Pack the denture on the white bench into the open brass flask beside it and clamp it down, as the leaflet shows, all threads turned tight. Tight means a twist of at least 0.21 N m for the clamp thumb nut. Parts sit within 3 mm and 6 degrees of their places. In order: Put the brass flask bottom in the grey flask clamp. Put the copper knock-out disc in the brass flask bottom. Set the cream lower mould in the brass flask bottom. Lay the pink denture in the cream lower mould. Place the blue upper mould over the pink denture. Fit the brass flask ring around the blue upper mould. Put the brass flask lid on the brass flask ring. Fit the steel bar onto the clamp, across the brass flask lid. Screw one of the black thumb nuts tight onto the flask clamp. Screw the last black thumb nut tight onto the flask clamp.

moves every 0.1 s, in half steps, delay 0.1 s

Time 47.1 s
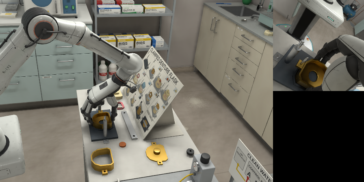C532 R471698505499600502403500474081t521514677i534616678m510617678r486560579l469560572e427580471

Rt500498500i500502500m500502500
Rt500493500i500507500m500507500r500500504l501497503
Rt500496500i500506500m500506500r500498505l500498504
Ri499503500m499503500r500496506l501497508
Rt500501500r500498507l500500505
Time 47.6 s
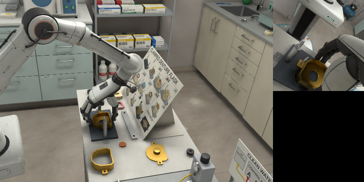C532 R471698505499600502403500474093t521509677i534623678m510623678r486559584l469557576e427580471

R498486499l501500503
R498464499t500501500r500500506l501500502
R500460498r500500503l501500502
R500478498r500500503l500500502
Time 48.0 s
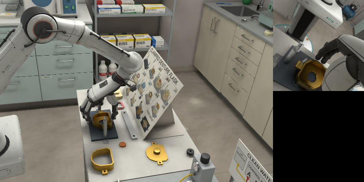C532 R471693505500600502403500474091t521510677i533623678m509623678r486557591l469556581e425578470

Rr500500502l500500502
hold
Rl501499502
Ri500501500m500498499
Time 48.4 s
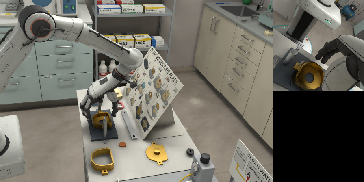C532 R471692505499600502403500474091t521510677i533623678m509623678r486557594l469556584e425578470

Rt500494500i497508501m499482494
Rt500485501i493517501m498452471
Rt500478499i492520499m499446445
Rt500481498i491516497m501462443
Rm502486464
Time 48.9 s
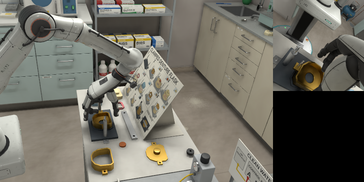C532 R471692505499600502403500474093t521491677i526643678m507568634r486557594l470555584e425578470

hold
Rm501500492
Rm500501494
R499494496t500510501i500495501
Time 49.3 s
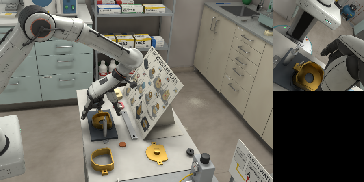C532 R471692505499600502403500474099t521485675i521648676m509561608r486557594l470555584e425578470

R501490496500498500500t500515502i500490502
R502486493500494500500t500516501i500488501
R506484490500490500500t500512500i500486500
R509480485500486498500t500510500i500488500
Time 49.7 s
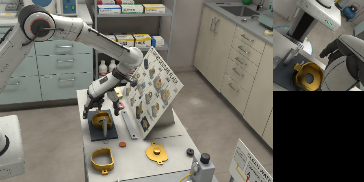C532 R472690504499600502404500471077t521501677i521636678m509562606r486557594l470555584e424578469

R512476482500482498500t500512500i500488500
R514476482500480500500t500513500i500487500
R517476479498476500500t500510500i500488500
R520476474498474499500t500508497i500488493
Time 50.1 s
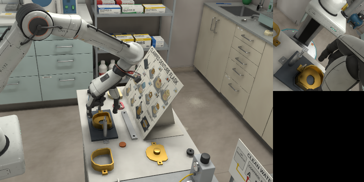C532 R475685500499600503409501458054t521516677i521619678m509562606r486557594l470555584e423576469

R520478474498472499500t500508491i500488485
R520478472496472501500t501510484i502488480
R522480472496470499500i502490486
R524482471498468499500t500503492i501497494
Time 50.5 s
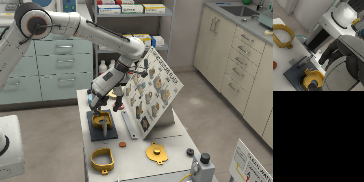C532 R479681495499600502420500439032t522528664i523601660m509562606r486557594l470555584e422575468

R523484469498466499500t501506493i500497499
R525486467498464499500t501509493i500497499m500500499
R526490464496462499500t502514493i501491497m500500496r500501497l500500498
R526496466496464499500t502517493i502486494m500499495r500500496l501500496
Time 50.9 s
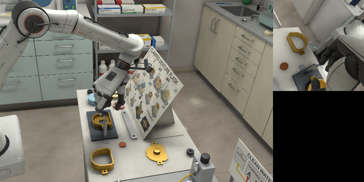C532 R485677488499600501439500420022t523536655i524597656m509562605r486557594l470555584e420573467

R527500468498464499500t500494501i500502501m500500501r500500501l500500501
R523506469498468500500t500492503
R520512472498470500500
R519516477498474499500
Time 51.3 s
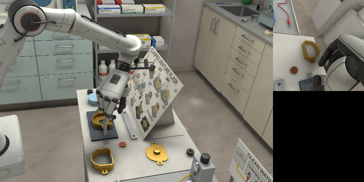C532 R491678481498600499462499408021t524537655i524596656m509562605r486557594l469555585e419572466

R517520477498476499500
R515528478500478498500
R513534480500480498500
R512540482500482498500
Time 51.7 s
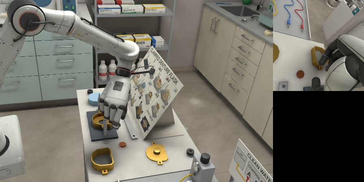C532 R495684477498600498479498402022t524536655i524597657m509562605r486557594l469555585e419572465

R509542487500486498500
R506544490500490498500
R504540493500492500500
R502538493
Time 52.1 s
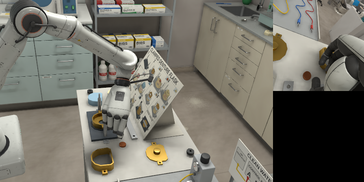C532 R497694474499600498489498401022t524536655i524597657m509562605r486557594l469555585e422574466

R501532496500498498500
R499530496500498498500
R500524498
R500520498
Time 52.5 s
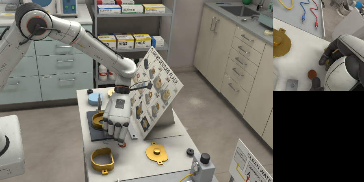C532 R497701474499600497492497400022t524536655i524597657m509562605r486557594l469555585e424576467

R500518498
R498512499
hold
hold
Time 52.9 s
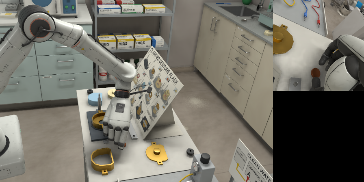C532 R497705474499600497491497400022t524536655i524597657m509562605r486557594l469555585e425578468

hold
hold
R497508495498498500500
R496516493
R497520495
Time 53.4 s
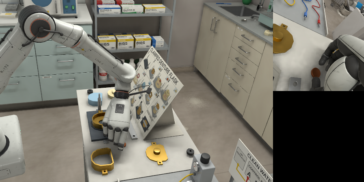C532 R497707473499600496492496400022t524536655i524597657m509562605r486557594l469555585e426578468

R499518496
R499510496500500502500
hold
hold
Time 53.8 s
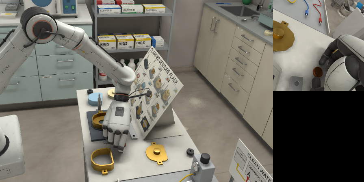C532 R497708473498600497492497400022t524536654i524597656m509562605r486557594l469555585e427579469

R498496499t501504500i500497500
R498490499t501507500i500495500
Ri500495500
Rt500503500i501495500
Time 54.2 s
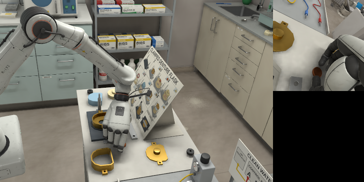C532 R497707473498600497492497400015t525542655i524593657m509562605r486557594l469555585e426579468

Ri501495500
Ri501495500
Rt500502500i500495500
Rt500503500i500495500
